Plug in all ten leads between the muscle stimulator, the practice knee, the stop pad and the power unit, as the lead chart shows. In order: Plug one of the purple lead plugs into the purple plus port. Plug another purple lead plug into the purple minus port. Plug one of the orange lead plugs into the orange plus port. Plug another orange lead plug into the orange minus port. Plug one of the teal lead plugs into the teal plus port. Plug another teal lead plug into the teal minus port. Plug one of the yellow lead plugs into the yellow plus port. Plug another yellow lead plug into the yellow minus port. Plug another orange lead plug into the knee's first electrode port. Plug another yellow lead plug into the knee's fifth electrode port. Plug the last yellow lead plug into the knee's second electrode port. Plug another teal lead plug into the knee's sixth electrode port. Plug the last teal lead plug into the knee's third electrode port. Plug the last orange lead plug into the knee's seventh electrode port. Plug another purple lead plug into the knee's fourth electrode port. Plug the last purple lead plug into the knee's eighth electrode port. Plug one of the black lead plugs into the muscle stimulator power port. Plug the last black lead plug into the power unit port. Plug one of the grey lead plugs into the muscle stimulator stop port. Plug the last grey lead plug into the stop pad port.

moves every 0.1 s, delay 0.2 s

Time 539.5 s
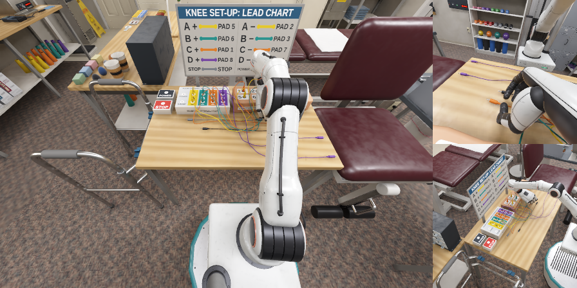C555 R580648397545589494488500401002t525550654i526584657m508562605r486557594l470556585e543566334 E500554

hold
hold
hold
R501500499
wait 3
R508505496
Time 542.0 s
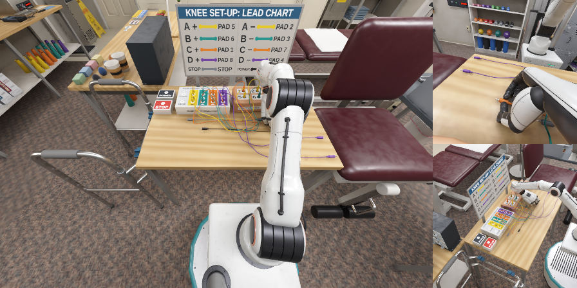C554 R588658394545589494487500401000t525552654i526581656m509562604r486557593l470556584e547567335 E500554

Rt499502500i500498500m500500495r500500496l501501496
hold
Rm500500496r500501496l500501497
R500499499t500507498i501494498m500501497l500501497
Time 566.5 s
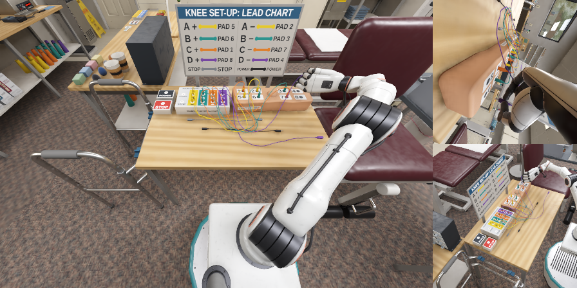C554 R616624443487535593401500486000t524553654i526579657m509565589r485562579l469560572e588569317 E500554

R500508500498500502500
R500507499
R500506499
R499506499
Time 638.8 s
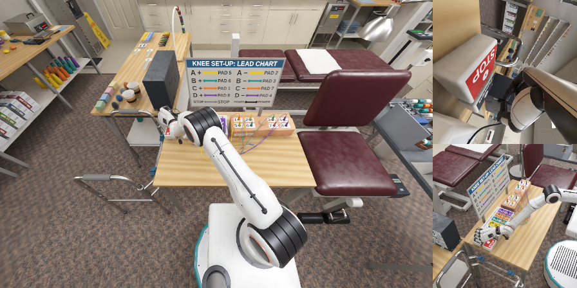C554 R425691452516534593402499518000t526553655i526579656m509564588r486562579l469559572e489589330 E500554

R501507500497500504500
R501506500
R502506499
R501506499
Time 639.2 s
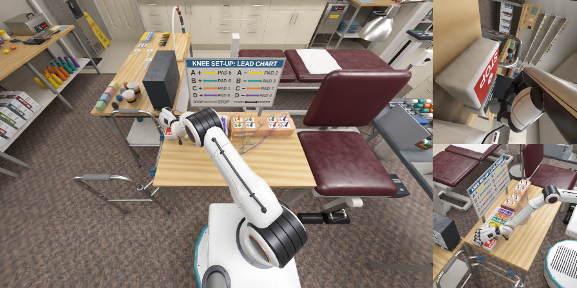C554 R425695452514540591402494518000t526553655i526579656m509564588r486562579l469559572e490591331 E500554

R501505499
hold
Rt502511495i502490495r499500500
Rt502513494i502488494
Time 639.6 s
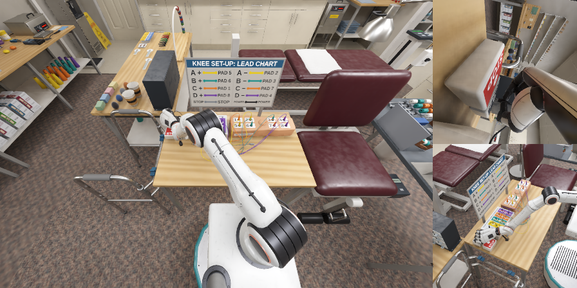C554 R425698452514540591402493518000t526553654i526579656m509564588r486562579l469559572e489594332 E500554

Rt502515492i502487492
Rt503517491i503485491
Rt503519490i504483490
Rt503520489
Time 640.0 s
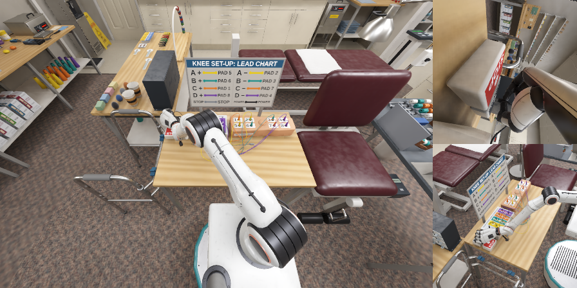C554 R425698452514540591402493518000t526553654i526578656m509564588r485561579l469559572e489594332 E500554

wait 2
R501500499
R501501498
R501502499
R501502500
R502502499
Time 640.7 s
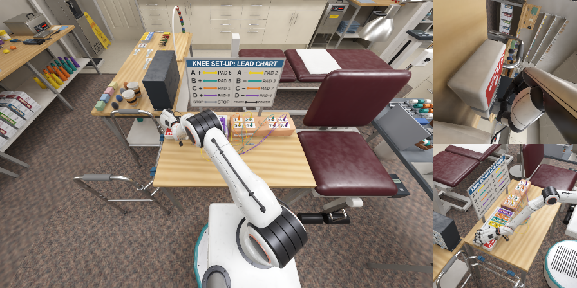C554 R425698452514540591402493518000t526553654i526578656m509564588r485561579l469559572e489594332 E500554

R502503498
hold
R502503498
R501502499
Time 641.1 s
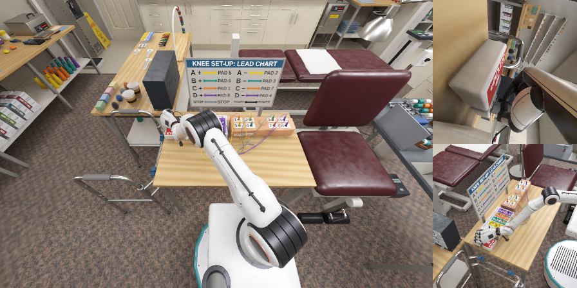C554 R425699452514540591402493518000t525554654i526579656m509564588r485561579l469559572e489594332 E500554

hold
hold
hold
hold
R502501498
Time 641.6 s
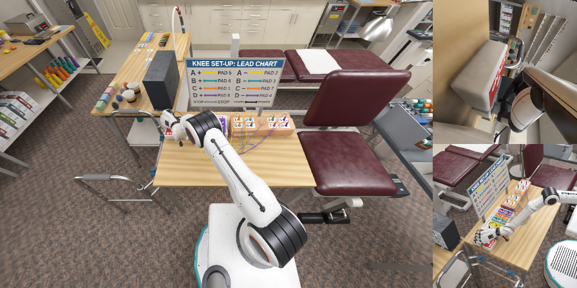C554 R425699452514540591402493518000t525554654i526579656m509564588r485561579l469559572e489595332 E500554

R502502497
R502502499
R501502500
R502502499
R502503497
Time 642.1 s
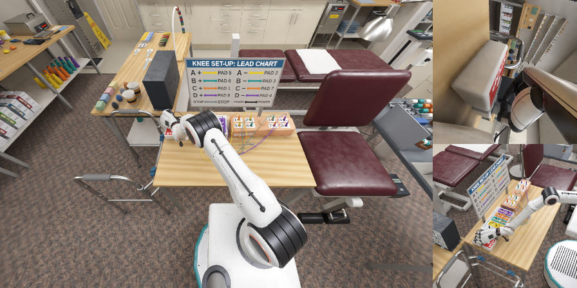C554 R425699452514539591402493518000t525554654i526579656m509564588r485561579l469559572e489595332 E500554

R502503498
hold
R502503499499500500500
hold
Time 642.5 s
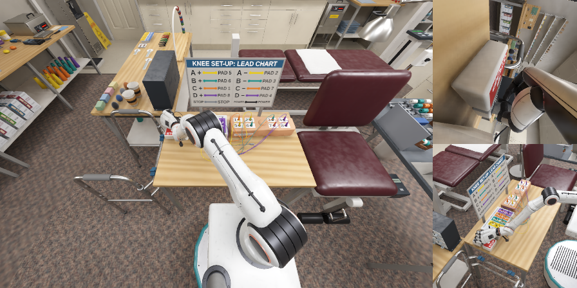C554 R425699452514539591402493518000t525554654i526579656m509564588r485561579l469559572e489595332 E500554

R502503498
hold
hold
hold
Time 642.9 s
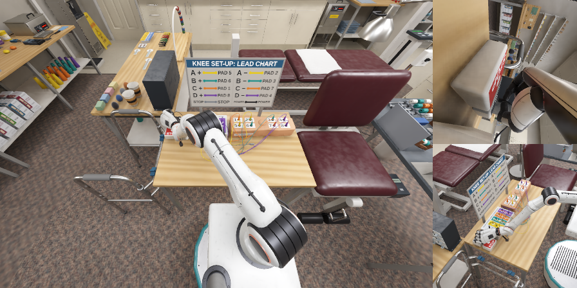C554 R425699452514540591402493518000t525554654i526579656m509564588r485561579l469559572e489595332 E500554

R502503497
R502504498
R502504500
R502504499
R502504497
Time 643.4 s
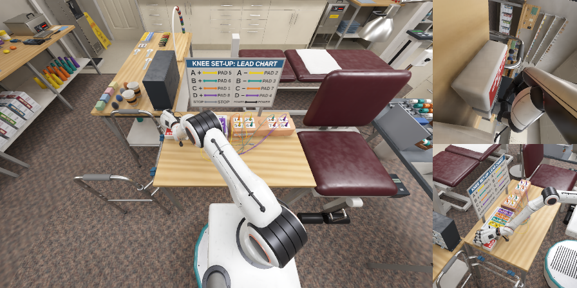C554 R425699452514540591402493518000t525554654i526579656m509564588r485561579l469559572e489595332 E500554

hold
R502505498
hold
hold
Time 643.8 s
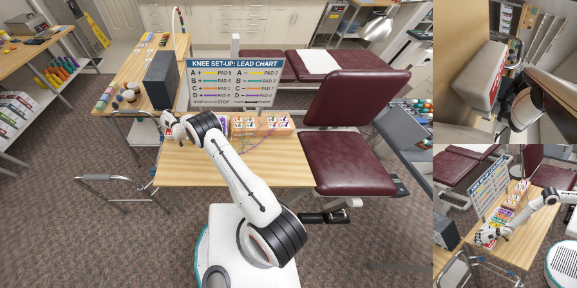C554 R425699452514540591402493518000t525554654i526579656m509564588r485561579l469559572e489595332 E500554

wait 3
Rt503510495i502491495
Rt500501500i500499500l500500501
Rt500499500i500501500l500500501
Rt500498500i500501500l501500500
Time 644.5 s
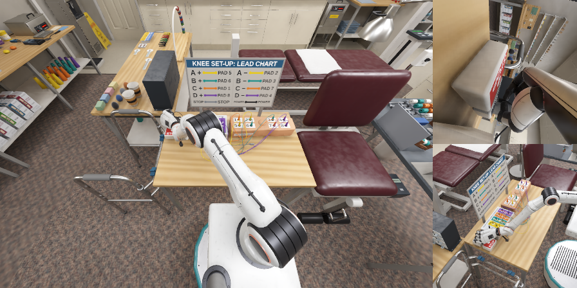C554 R425700452514540591402493518000t525554654i526579656m509564588r485561579l469559572e489595333 E500554

Rt500497500i500502500l501500500
Rt500496500i499502500
Ri499505500m500498506r501497504l501497503
Rt500497500i499505500m500497510r500498504l501498504
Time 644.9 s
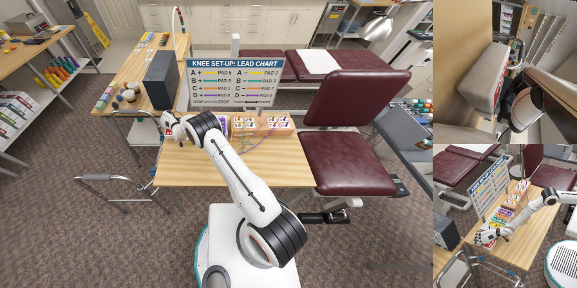C554 R425701452514540590402493518000t525552654i526581656m509564588r485561579l468560572e489595332 E500554

Ri499505500m500498512r500497509l501497508
R501498499i500501500m500500509r500500506l501499505
R500495500i500499500m500500503r500499504
R499489501501498499500m500500503r500500503l501500502
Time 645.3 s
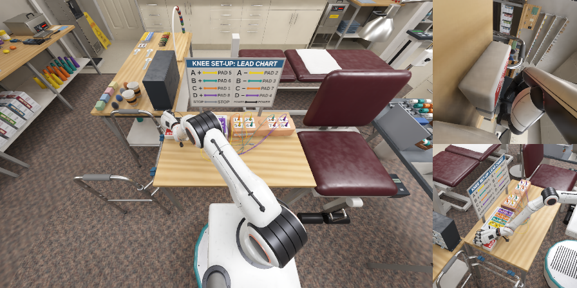C554 R425701452514540590402493518005t525548654i525587657m509561598r485559584l469557576e489595332 E500554

R499485502m499500503r500500503l501500502
R500485501501498500500r500500503l501500502
R500489499m500501502r500500503l500500503
hold
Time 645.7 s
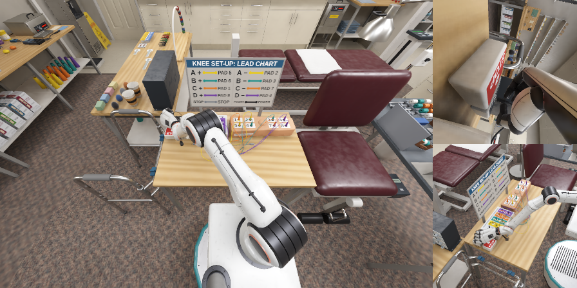C554 R425698452513539591402494516005t525547654i525586657m509561602r486558589l469556581e490593332 E500554

Rr500499502
Rl501500501
Rr500499501
hold
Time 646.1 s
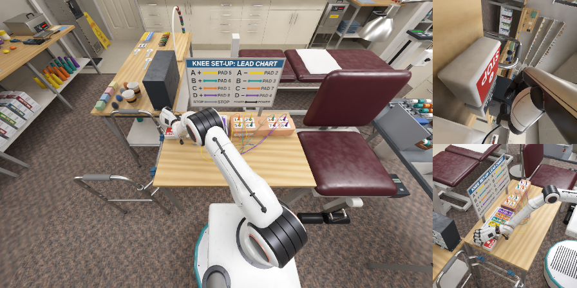C554 R424695453512539591401494515005t525547654i525586657m509562605r486558593l469556584e491592332 E500554

hold
Rt500505500i501495500
R501498499
Ri501495500
Rt500503500i500495500
R501498500i500495500
Rt500503500i500495500
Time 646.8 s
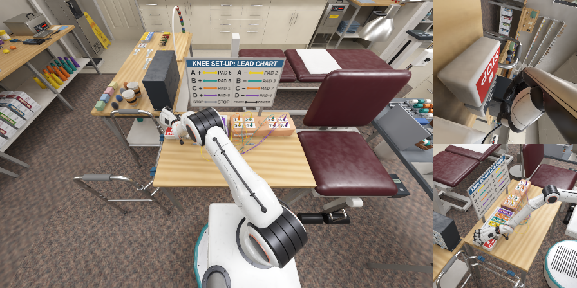C554 R424695453512539591401494515000t525552654i526582657m509562605r486557594l470556584e491591332 E500554

Rt500503500i501495500
Rt500499500i500499499
Rt501507497i502492496m500500499r500500498l500500499
Rt502515492i503485491m500499495r500500496l500500496
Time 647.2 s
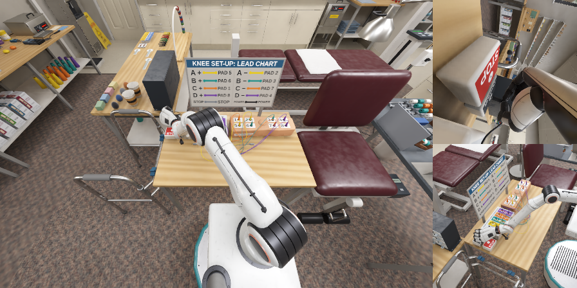C554 R424695453512539591401494515000t525554655i526577657m509562605r486557594l470556584e491591332 E500554

Rt503521489i504480488r500500496l501500496
Rt502518490i502483489m500500495r500500496l501501496
Rt502517491i501483490m500500495r500500496l501501496
Rt503518490r500501496
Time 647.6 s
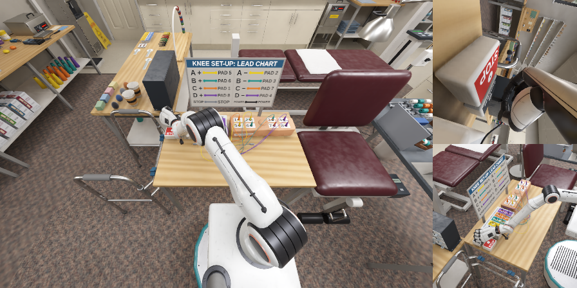C554 R424695453512539591401494515000t525556654i529575657m509561601r486557590l470556581e491591332 E500554

Ri503483489m500500496r500501496l500501497
Rt504519490i504482489m500500496r500501496l500501497
hold
Rt504520489m500500496r500501496l500501497
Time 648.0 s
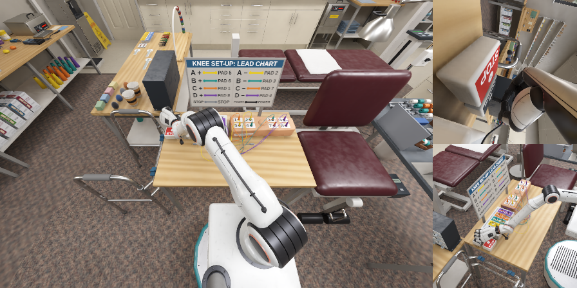C554 R424695453512539591401494515000t524556654i527574656m509562596r486557586l470557577e491591332 E500554

hold
Rm500501497r499502498l500501498
R501499499t503516491i503485491m500502498r499502498l500501498
Rt502512494i502489494m500502497r499502498l500501498
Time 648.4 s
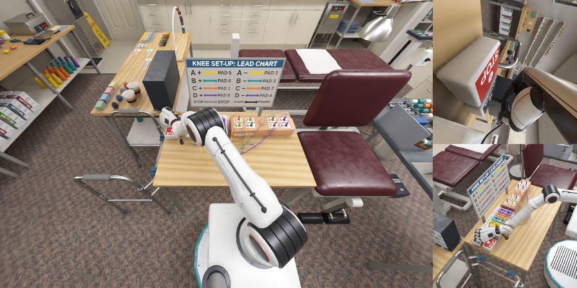C554 R424695453512539591401494515000t524556655i527574656m509562591r486558581l469558573e491591332 E500554

R501501498t502509496i502491496m500502498r500502498
R501504498i502492496
R501506497t502506497i501494497m500500502r500501501l501499501
R502509497t502504498i500496498m500499505r500499504l501498504
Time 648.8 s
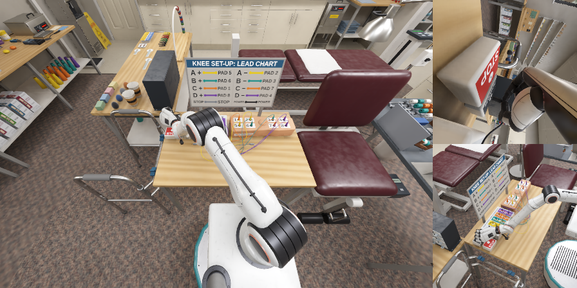C554 R424695453511539591401494515000t523555655i527574657m510564588r486561579l469560571e490592332 E500554

R503512496t502505498i500495498m500498507r500498505l501498505
R504513495i501496498m500498507r500498505l501498505
R504514495m499499506r500499504l501499504
R503512498r500499504l501499503
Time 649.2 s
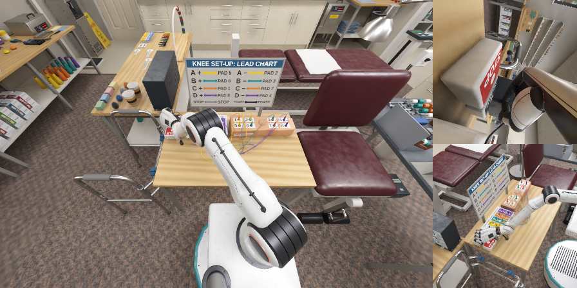C554 R424696452511538592401493515000t523555655i526575657m510563593r486559583l469558575e490593332 E500554

R503511499499500499500t502504498m500500503l501500503
Rt502505498i501494498m500500502
Ri501494497
Rt502506497i501493497l500500499
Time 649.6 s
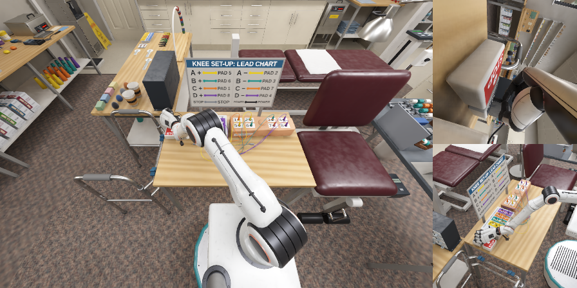C554 R424697452511538592401494514000t523556655i527575657m509562598r486558588l470556580e490594333 E500554

hold
R504511497t502507497i501492496m500501499r500500499
hold
Rt502509496i502491495m500500498r500500499
hold
Rt503510496i502490495r500501498l501501499
hold
R503508499t503509496i502491495r500500499
R502502501t502503497i501498497m500500503r500499503l500499502
R502497497t501496499i499506499m500500507r499501505l500498506
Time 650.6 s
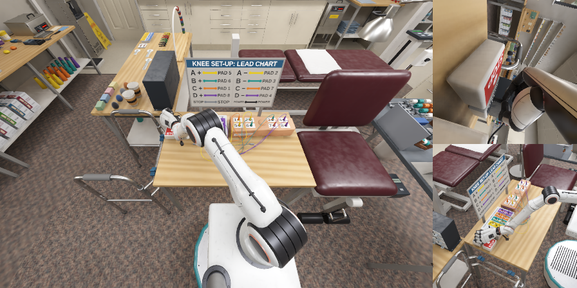C554 R424697452511538592401494514000t523556655i526576657m509562597r486559586l470557578e490593333 E500554

R501491487t501494500i499508500m500500507r499501505
R502484478501502502500t500493501i498509501m500499504r500500503
R506479474501507507500t500496501i499504501m499500502r500499502l501500502
R509482478501510510500
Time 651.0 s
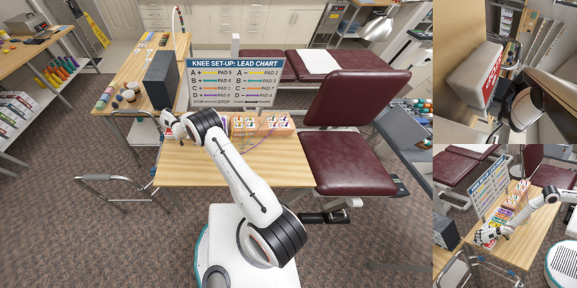C555 R424696450511539591401494515000t524553654i526580656m509562603r486559590l470555583e490590331 E500554

R508487483501512511500r500499502
R508492487501514512500
R508494488501514512500r500499501
R509495489501514512500
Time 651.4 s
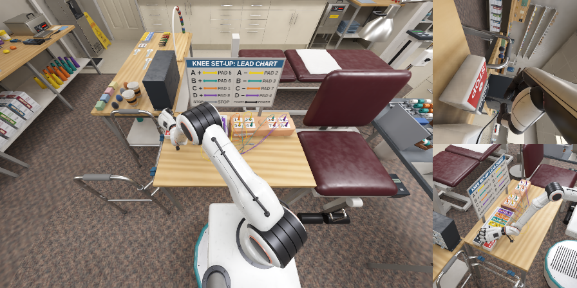C554 R427689441517540590405481526002t524549655i525585657m509561605r486558593l470555585e488582326 E500554

R508495489501514512500
R508496489501514512500i501499500
R508496489501513513500
R509497489502513513500
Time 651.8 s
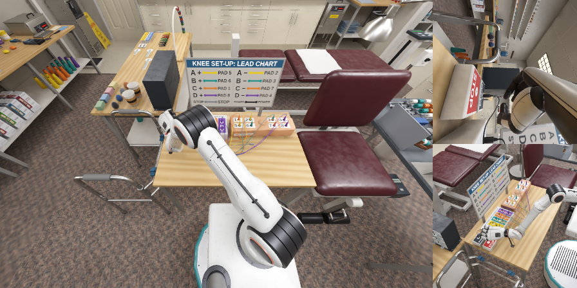C554 R431687436525544586416465542002t524549655i525585657m509561605r486557594l470555585e484582323 E500554

R509497489502514512500
R509497489501514512500i499500500
R508497489501514512500
R509498489501514512500
